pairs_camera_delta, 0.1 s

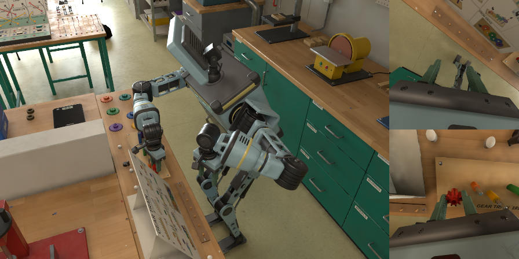R -178 171 1531, 1 79 62, -62 -48 62, 33. L 51 186 1281, 1 79 62, -70 -43 57, 60. Base. Camera 1131, -1 -79 -62

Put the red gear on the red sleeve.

R: position x=+0 y=+4 z=+3 grip=-11
